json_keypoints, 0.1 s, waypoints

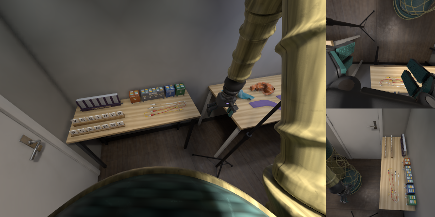R 613 -313 1119, 0 0 -100, 0 100 0, 112. Base. Head 2 48. Camera 129 2 1692, 67 2 -74, 3 -100 0
{"arm": {"points": [612.9, -313.3, 1239.2, 612.9, -379.2, 1119.2, 612.9, -247.3, 1119.2]}, "base": [0.0, 0.0, 0.000], "head": [0.035, 0.838]}

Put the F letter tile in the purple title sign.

{"base": [7.5, 0.1, 0.035], "head": [0.045, 0.837]}
